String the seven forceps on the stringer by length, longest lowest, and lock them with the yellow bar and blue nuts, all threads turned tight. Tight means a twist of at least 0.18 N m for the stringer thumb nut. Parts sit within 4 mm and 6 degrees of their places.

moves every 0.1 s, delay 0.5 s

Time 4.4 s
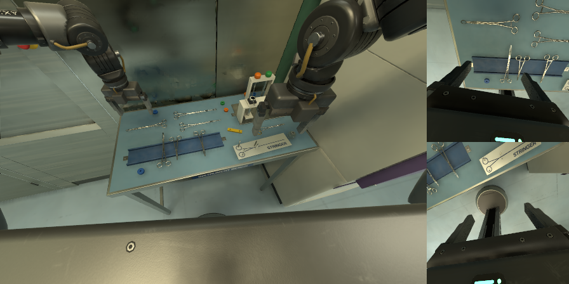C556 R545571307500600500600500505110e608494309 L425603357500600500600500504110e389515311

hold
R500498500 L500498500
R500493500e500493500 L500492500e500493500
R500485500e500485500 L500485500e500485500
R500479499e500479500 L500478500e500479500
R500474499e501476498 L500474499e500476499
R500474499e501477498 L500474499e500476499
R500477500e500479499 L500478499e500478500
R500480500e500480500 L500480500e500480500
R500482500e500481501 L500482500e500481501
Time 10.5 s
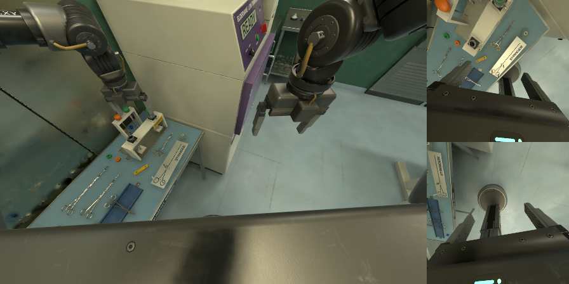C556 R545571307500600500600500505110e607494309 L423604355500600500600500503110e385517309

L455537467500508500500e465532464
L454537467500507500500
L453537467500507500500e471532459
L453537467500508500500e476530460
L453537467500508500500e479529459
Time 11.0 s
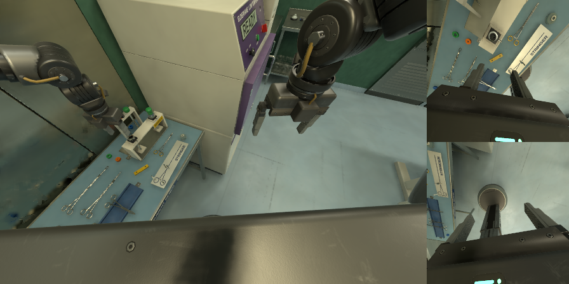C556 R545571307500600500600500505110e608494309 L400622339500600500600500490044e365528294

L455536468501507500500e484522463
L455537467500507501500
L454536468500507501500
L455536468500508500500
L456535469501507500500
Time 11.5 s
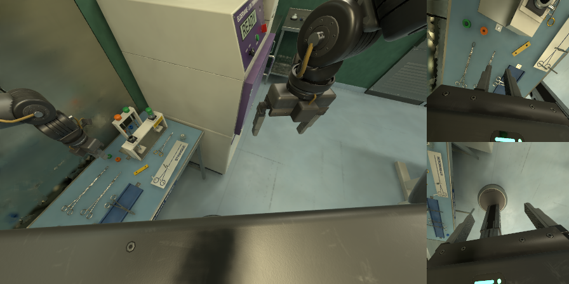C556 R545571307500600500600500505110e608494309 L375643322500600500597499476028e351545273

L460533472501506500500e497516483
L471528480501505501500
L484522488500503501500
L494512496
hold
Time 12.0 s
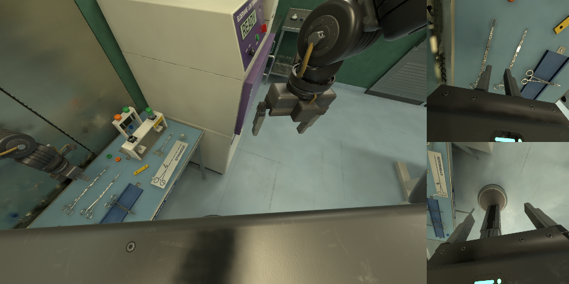C556 R545571307500600500600500505110e608494309 L350662305500600499593499463028e346552259

L501499500500500500500
hold
L501501500
L503509505
L505517511
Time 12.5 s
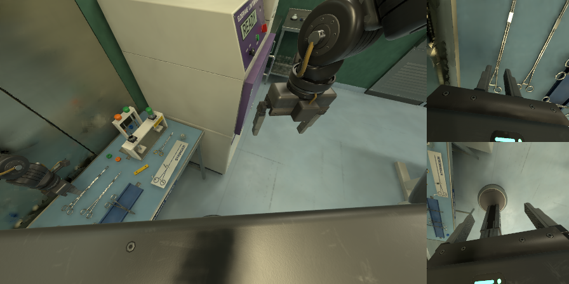C556 R545571307500600500600500505110e608494309 L339673298500600500591500458028e346557257

L505520510
L502518505
L501511500
hold
L500499499501500500500
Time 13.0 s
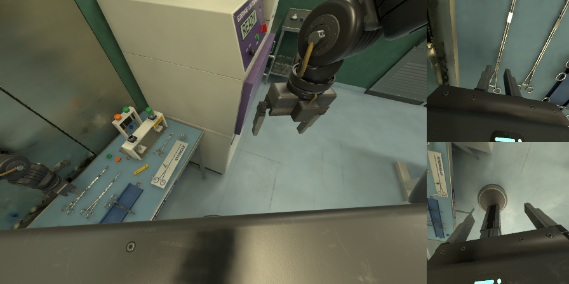C556 R545571307500600500600500505110e608494310 L341677300500600500591500458028e347559261

L500499500501500500472
hold
hold
L500500500
hold
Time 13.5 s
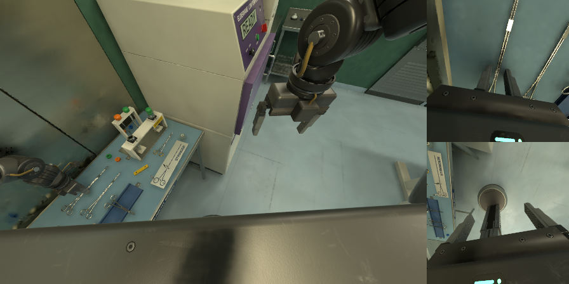C556 R545571307500600500600500505110e608494309 L341682301500600500591500458028e349562264

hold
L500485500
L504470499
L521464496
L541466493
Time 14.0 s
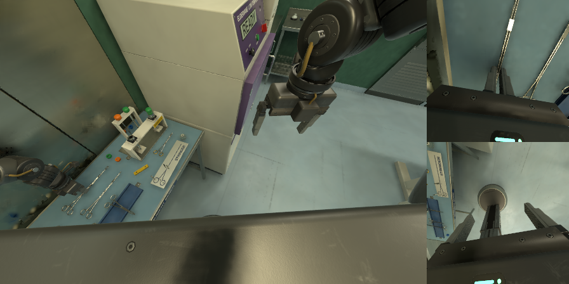C556 R545571307500600500600500505110e608494309 L341682301500600500591500458008e348562263

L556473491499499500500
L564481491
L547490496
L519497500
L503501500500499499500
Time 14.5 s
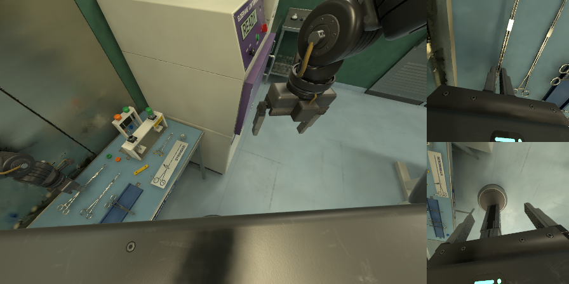C556 R545571307500600500600500505110e608494309 L350668299500600501591501458000e345555255

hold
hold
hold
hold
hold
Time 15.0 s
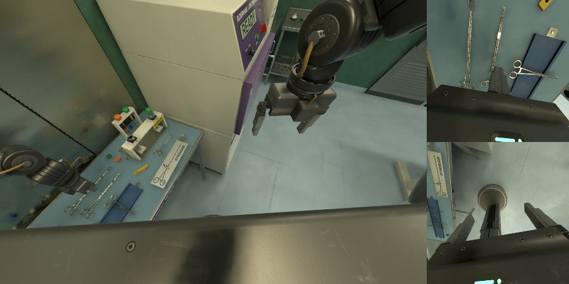C556 R545571307500600500600500505110e607494309 L368663297499600500591501459000e345555255

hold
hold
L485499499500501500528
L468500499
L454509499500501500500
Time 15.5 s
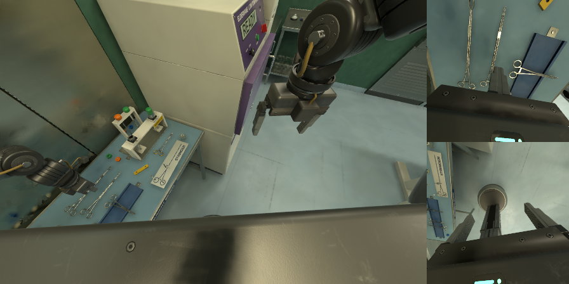C556 R545571307500600500600500505110e608494309 L368663297500600500591500459000e345555255

L448519499500502500500
L459523499
L475522500
L490514500500501501500
hold
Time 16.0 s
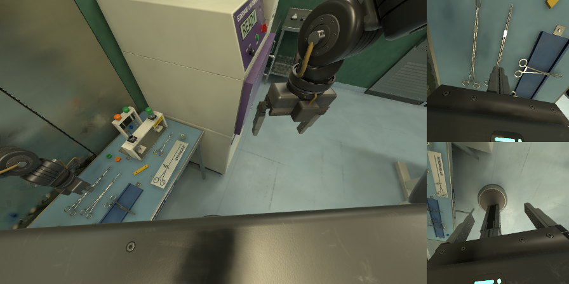C556 R545571307500600500600500505110e608494309 L359664297500600500591500458015e344554252

L501499500
hold
L501501501
L503509506500499500500
L504518510
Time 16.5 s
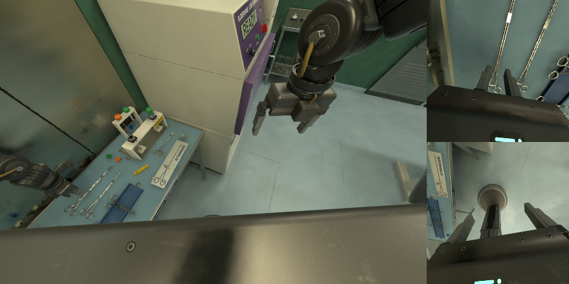C556 R545571307500600500600500505110e608494309 L344673297500600500590500456028e346558255

L504520509500499500500
L502517504
L501510500
hold
hold
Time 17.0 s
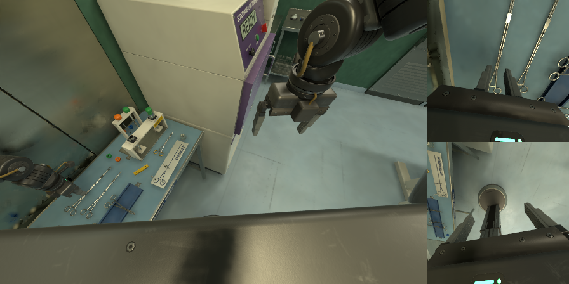C556 R545571307500600500600500505110e608494309 L345676299500600500590500457028e347560259

L500499500500500500472
hold
hold
L500500500
hold
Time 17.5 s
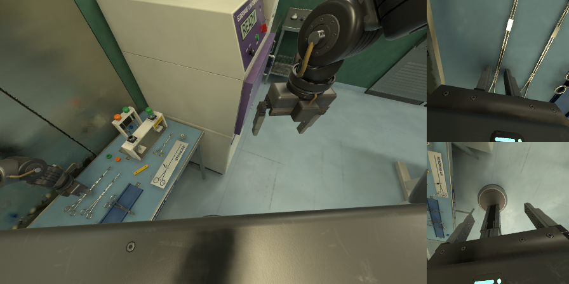C556 R545571307500600500600500505110e608494309 L345682300500600500590500457028e348563262

hold
hold
hold
L500486500e497489496
L503471500
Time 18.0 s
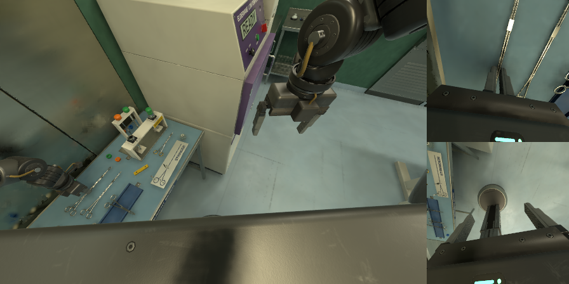C556 R545571307500600500600500505110e608494309 L345682300500600500590500457008e348563262

L520464497
L539465493500499500500
L554472491
L561480492500499499500
L565486498499499499500
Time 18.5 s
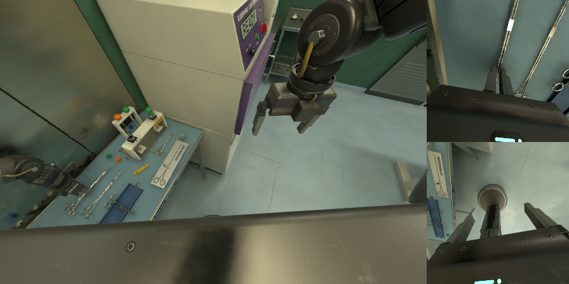C556 R545571307500600500600500505110e608494309 L346676300500600500590500457008e347559259

L566489506499498499500e509504534
L565492515e515507548
L562494523500499500500e521507557
L561496529500499500500e529509563
L559497532500498500500e535508563
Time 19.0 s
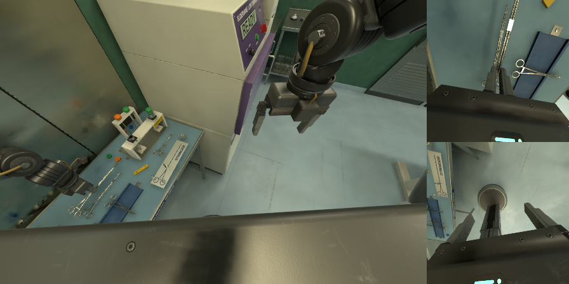C556 R545571307500600500600500505110e608494310 L373662297500600501591500459008e345555257

L557498536
L555499539500499499500
L555499540500499499500
L553500538500499500500
L547501534500499500500e545502537
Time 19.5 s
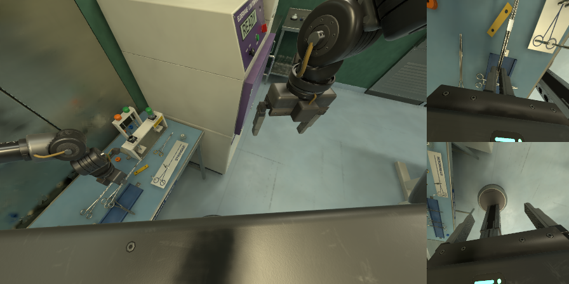C556 R545571307500600500600500505110e608494309 L409659310500600500592501462008e359559286

L539503529500499500500
L526506520
L514509510
L505507504501499499500
hold
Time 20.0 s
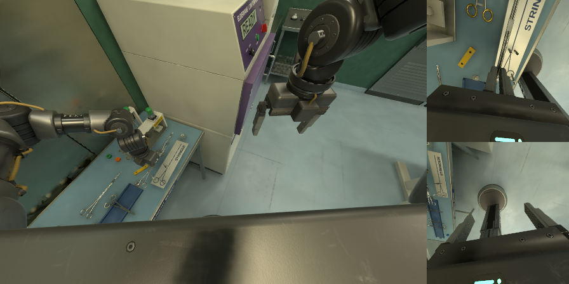C556 R545571307500600500600500505110e608494309 L434660328500600499593500463008e383563311

hold
hold
hold
L501500500
hold
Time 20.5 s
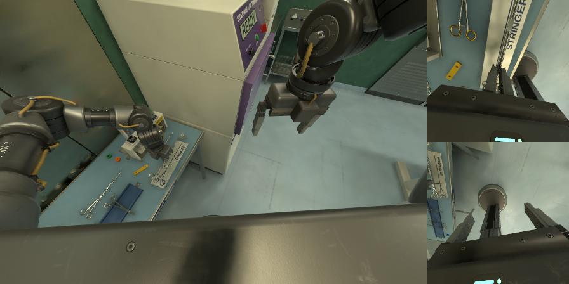C556 R545571307500600500600500505110e608494309 L442663334500600500594500465008e392565316

L500501500
L501502501500501501500
L501506501
L501510500
L500514500
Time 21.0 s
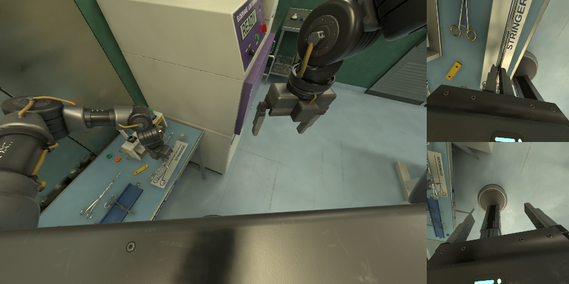C556 R545571307500600500600500505110e608494309 L442663334500600500594500465008e391565316

L500517500
L500519500
L500521500
L500520500
L500517499
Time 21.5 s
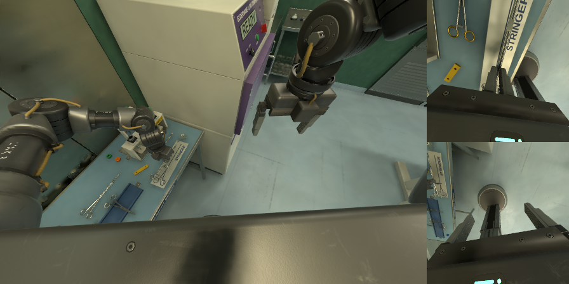C556 R545571307500600500600500505110e608494309 L442667334499600500593501464008e393568316

L500511500
L500505500
hold
hold
hold
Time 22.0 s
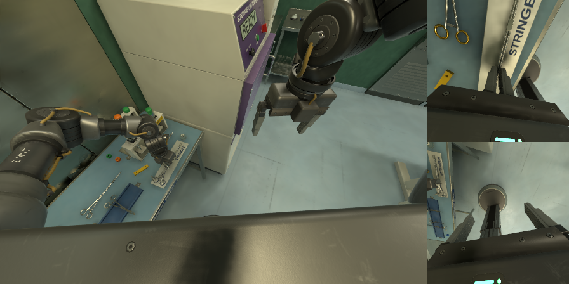C556 R545571307500600500600500505110e608494309 L442678334499600500593500464008e395575315

L500500500499500500520
hold
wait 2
L500500500
hold
L500492500e499491503
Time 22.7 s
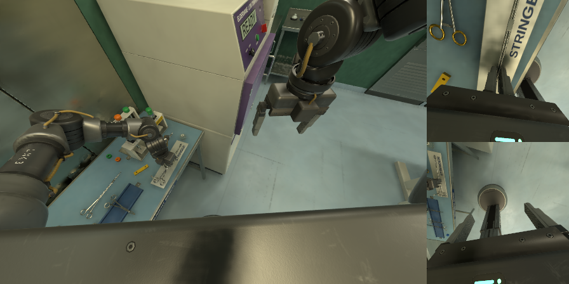C556 R545571307500600500600500505110e608494309 L442679334500600500593500464014e395576315

L500479500
L496463498
L489451493
L474454486
L456469477500501500500
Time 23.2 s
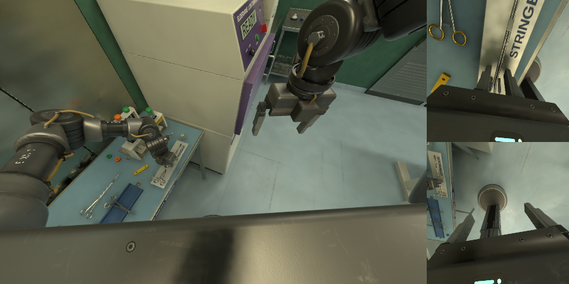C556 R545571307500600500600500505110e608494309 L442678334500600500593500464028e396575315

L444482470e449481463
L440488468
L440492468499501500500
L442497469
L442504469500501500500
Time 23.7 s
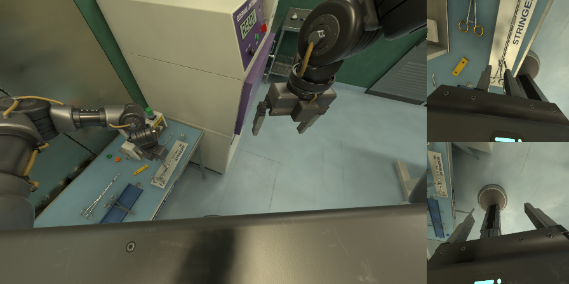C556 R545571307499600500600501505110e607494309 L431657329500600500593500463028e381561310

L442512469
L443518470500501500500e475499447
L444523470e482500453
L446525472e486500458
L450526473500501501500
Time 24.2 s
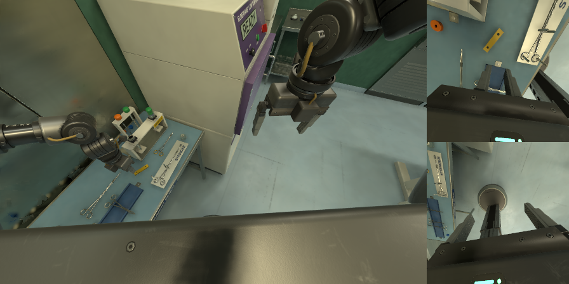C556 R545571307500600500600500505110e608494309 L400655313500600500592500462028e356556283

L460524479
L474521486
L486515493
L495507497
hold
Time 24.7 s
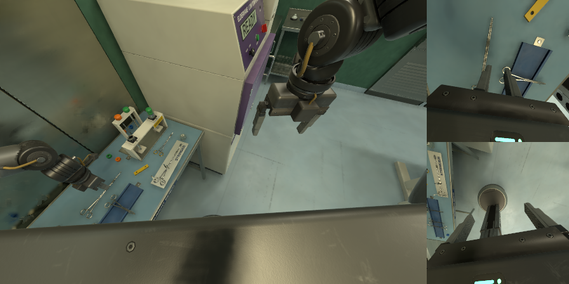C556 R545571307500600500600500505110e608494309 L369668296500600500592500460028e346556259

hold
hold
hold
L503509506
L505519511500501499500
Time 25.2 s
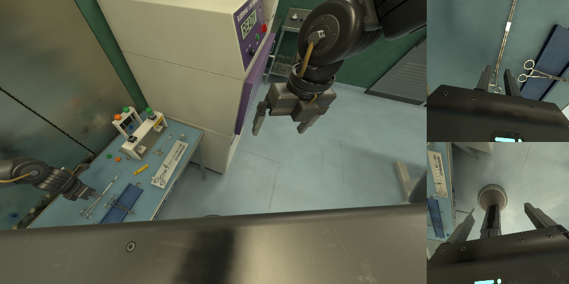C556 R545571307500600500600500505110e608494309 L363673293500600500592500460028e346558256

L505522509
L502518505
L501510501
hold
hold
L500500500500500500472
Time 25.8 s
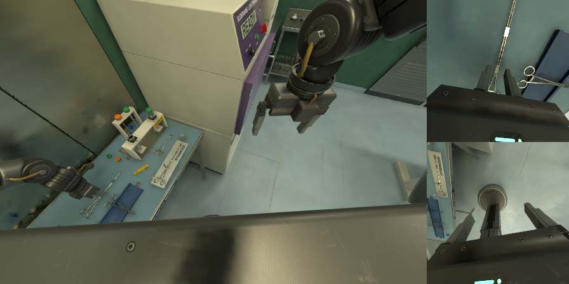C556 R545571307500600500600500505110e608494309 L365680297501600500591499459028e348562261

L500500500
hold
hold
hold
hold
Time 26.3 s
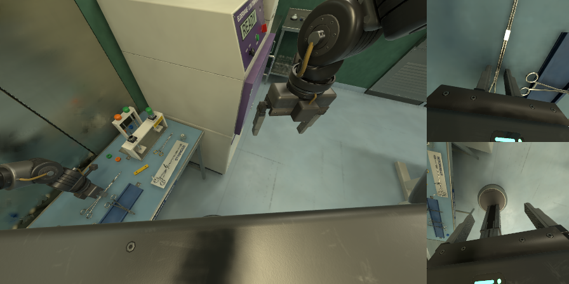C556 R545571307500600500600500505110e608494309 L365682297500600500591499460028e348563263

hold
hold
L500486501
L503473501
L516465502
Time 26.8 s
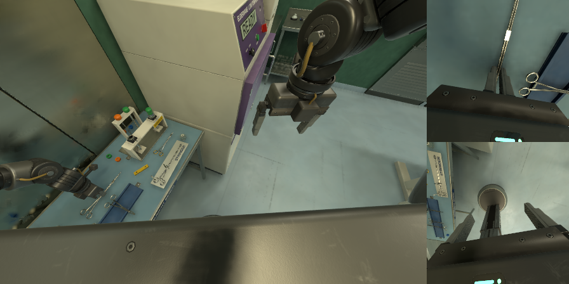C556 R545571307500600500600500505110e608494309 L365682297501600500591499460008e348563263

L533463504500499501500e498486501
L548468507e503490517
L558477511
L560485517499499500500
L559489522
L557492527500499499500
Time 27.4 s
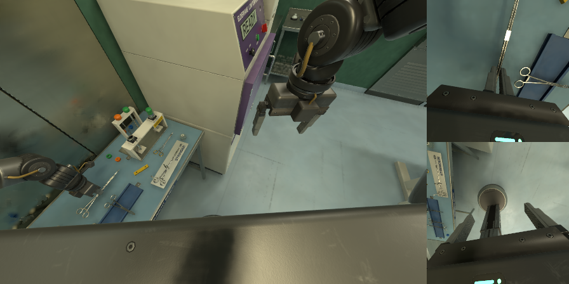C556 R545571307500600500600500505110e608494309 L372669298500600500592500460008e347558260

L555494530e535504557
L554497533500499500500
L553498536500499500500
L553499538
L551500538500499500500
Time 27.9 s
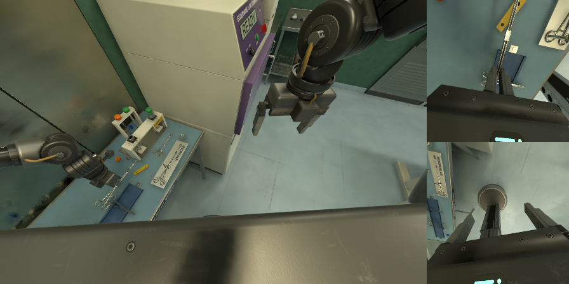C556 R545571307500600500600500505110e608494309 L399661305500600500592500461008e356559282

L545501532
L536503525500499500500e536503525
L524507517e526504516
L513509510e515506508
L504507504e505505502
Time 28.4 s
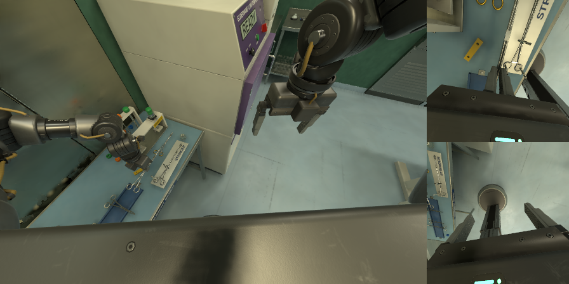C556 R545571307500600500600500505110e608494309 L428659324500600500593500463008e380562309

L501503501e501502500
Le500499500
hold
hold
hold
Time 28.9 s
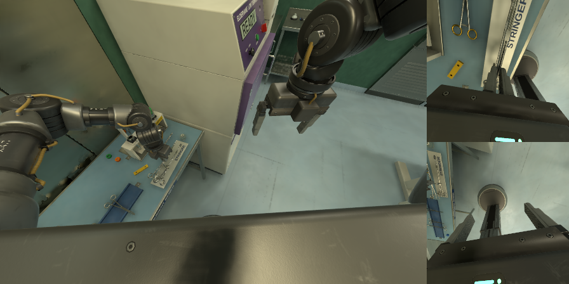C556 R545571307500600500600500505110e608494309 L442662334500600499593500464008e392565316

hold
L500502500
L500506500
L500512500
L500517500
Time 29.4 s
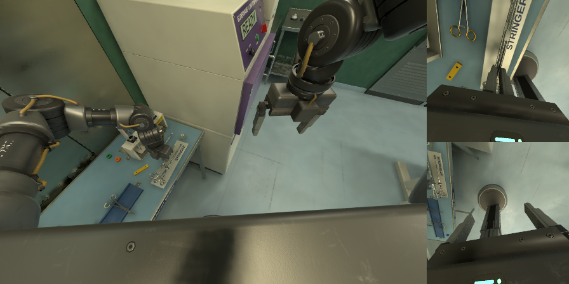C556 R545571307500600500600500505110e608494309 L442663334500600500593500464008e392565317

L500521500
L500522500501499500500
L500521500
L500517500
L500510499
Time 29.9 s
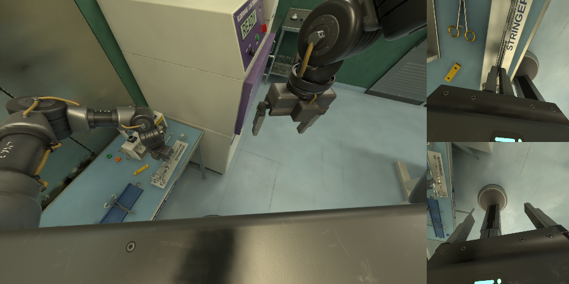C556 R545571307500600500600500505110e608494309 L442667334500600500593500464008e393568316

hold
L500500500
hold
L500500500500500500520
hold
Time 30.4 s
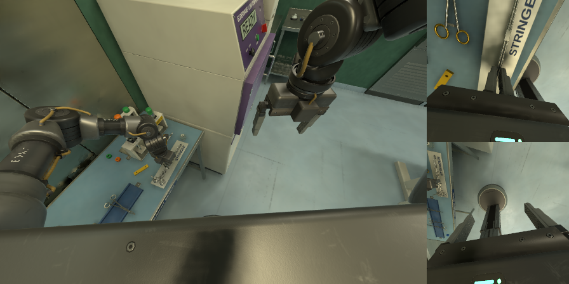C556 R545571307500600500600500505110e608494309 L442677334500600500594500465008e395575315

hold
hold
hold
hold
L500497500
L500486500
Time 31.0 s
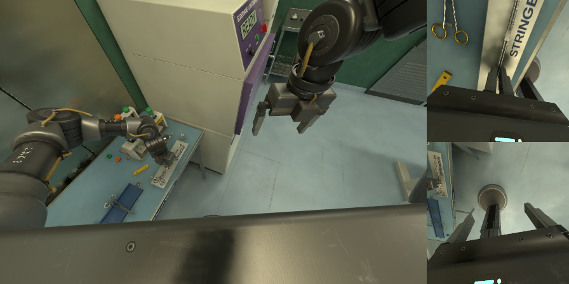C556 R545571307500600500600500505110e608494309 L442678334500600500594500465016e395575315

L499472498500502500500
L491461492500508500500e483471499
L480459483499515500500e473468492
L465473470499526500500e461474480
L454490461500536500500
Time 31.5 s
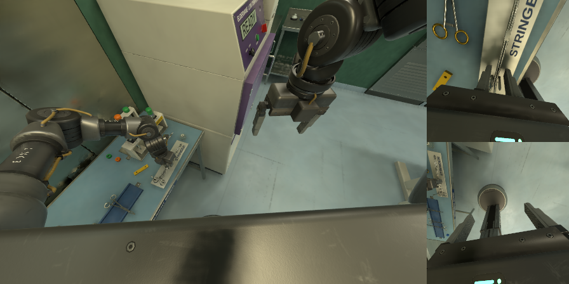C556 R545571307500600500600500505110e608494309 L442675334500600500594500465028e394573315

L449500456500540500500
L448501456499540500500
L448501456499541500500
L450500456500541500500
L449501455500541501500
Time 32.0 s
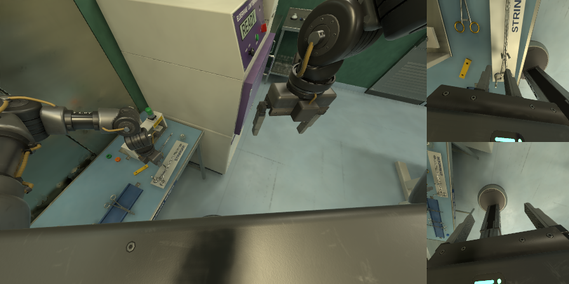C556 R545571307499600500600501505110e607494309 L428660323500600501574500433028e378560308

L450502456500540501500e467491436
L448503456500541500500e473490431
L449503458500541500500e478491428
L449505456500541500500e485491429
L450505457500541500500
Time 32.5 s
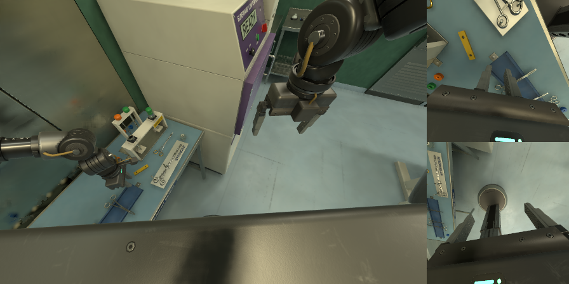C556 R545571307500600500600500505110e608494309 L398660297500600500501500400028e354558279

L450505457500541500500
L450506457500541501500
L450508457500541501500
L449508456500542500500
L450508457500541500500
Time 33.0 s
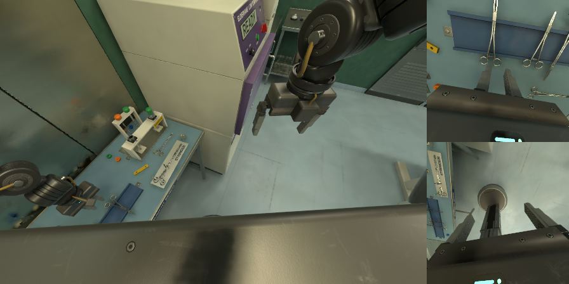C556 R545571307500600500600500505110e608494309 L371663275501600500433500426028e343552242

L450508458500540500500
L452509460500539500500
L455510462500536501500
L467511472501527501500e499498509
L480512483500517500500e497501517
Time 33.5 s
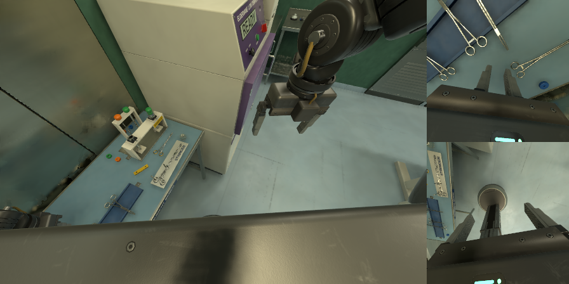C556 R545571307500600500600500505110e608494309 L346667254500600500401500484028e344547218

L491508493500509500500e498502513
L498503499
hold
hold
hold
